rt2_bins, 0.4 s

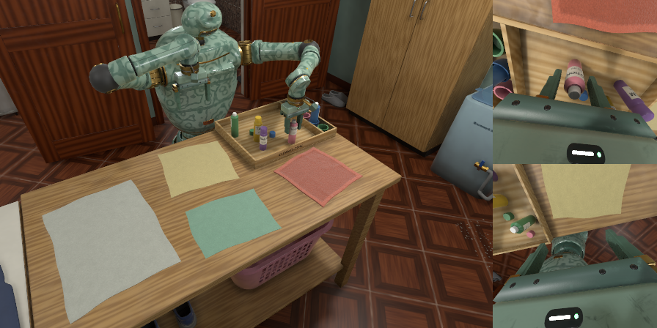R 382 -154 210, 0 0 -100, 0 -100 0, 110. L 579 190 78, 1 0 -100, 0 -100 0, 50. Base. Camera 1393 -556 795, -65 41 -64, 53 85 0

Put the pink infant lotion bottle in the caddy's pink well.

0 128 128 128 128 128 128 0 128 128 128 128 128 128 158 128 128 128
